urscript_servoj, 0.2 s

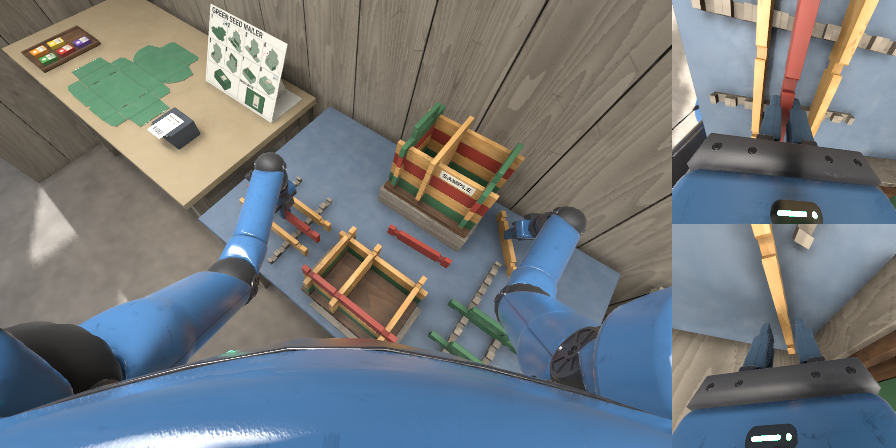R joints 43 24 57 12 -68 -42, 509 -555 73, 30 -2 -95, 8 100 0, 33. L joints -6 25 63 0 -87 -123, 580 166 95, 1 0 -100, 78 -63 0, 14. Torso joints 800. Base. Head 0 62. Camera 96 1 927, 47 0 -88, 0 -100 0
servoj([0.7480, 0.4253, 0.9993, 0.2075, -1.1877, -0.7261]) # right
rq_move(167) # right
servoj([-0.1019, 0.4310, 1.0954, -0.0039, -1.5187, -2.1478]) # left
rq_move(218) # left
set_torso([0.800])
set_base([0.000, 0.000, 0.0000])
set_head([0.0011, 1.0823])

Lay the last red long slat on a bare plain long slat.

servoj([0.7501, 0.4207, 1.0055, 0.2135, -1.1842, -0.7300]) # right
servoj([-0.1613, 0.3840, 1.3165, -0.0030, -1.6994, -2.0899]) # left
rq_move(254) # left
